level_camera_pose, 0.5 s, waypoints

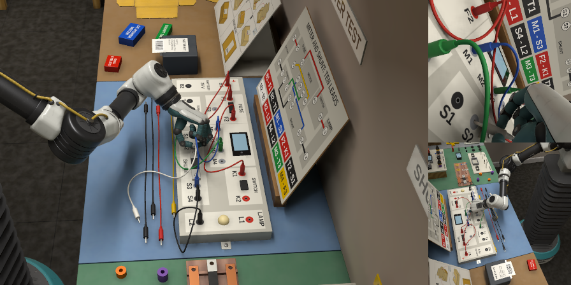R -15 1076 1088, 6 84 -55, 100 -3 6, 1, tips 18 35 106, 20 56 108, 7 46 63, -10 43 55, -22 42 51. Base. Camera 1131, 2 69 72, 100 -3 0
R496769522506584445600497506001t500500500i500500500m500500500r500500500l500500500 B500500500

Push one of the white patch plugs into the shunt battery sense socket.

R496768525508579439600495506000t502514492i501488492r500500501
